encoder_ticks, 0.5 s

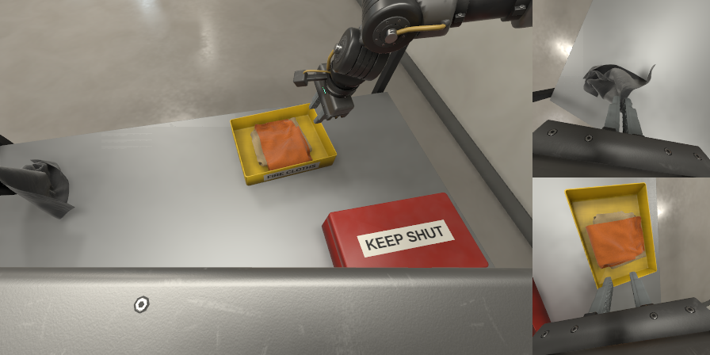R joints 105 24 -113 107 -58 -7 65, 562 -128 211, 28 16 -95, 91 26 31, 31. L joints 103 91 -96 92 -84 4 30, 384 650 227, 21 -7 -98, -87 -47 -15, 7. Torso joints 794. Base. Head 0 61. Camera 115 0 672, 48 0 -87, 0 -100 0
3237,2319,763,3264,1386,1970,2792,31,3216,3086,951,3100,1090,2092,2384,7,794,0,0,2048,2049,2742

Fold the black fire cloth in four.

3234,2319,762,3263,1388,1967,2790,31,3151,3089,1042,3126,1079,2094,2407,7,797,0,0,2048,2048,2742
